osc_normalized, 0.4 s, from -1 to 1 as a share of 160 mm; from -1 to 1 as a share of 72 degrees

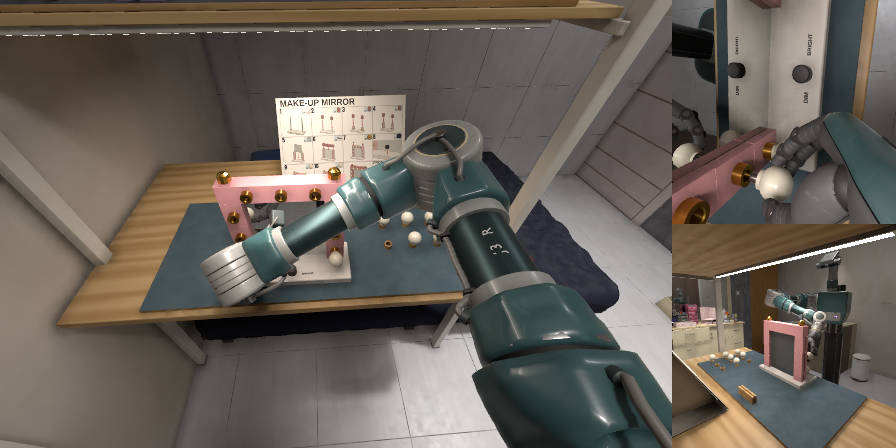R 550 66 128, 84 44 -32, -6 -51 -86, 26, tips 15 23 124, 24 65 125, 7 64 125, -10 43 56, -22 42 51. Base. Head -17 45. Camera 132 -26 592, 68 -21 -71, -29 -96 0

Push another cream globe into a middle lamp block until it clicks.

[0.052, -0.013, -0.004, -0.003, -0.014, 0.000, 0.76, 0.000, 0.000, 0.000, 0.000, 0.000, 0.000, -0.005, -0.002, 0.007, 0.000, 0.000, 0.000, 0.000, 0.000, 0.000, 0.000, 0.000, 0.000, 0.000, 0.000]
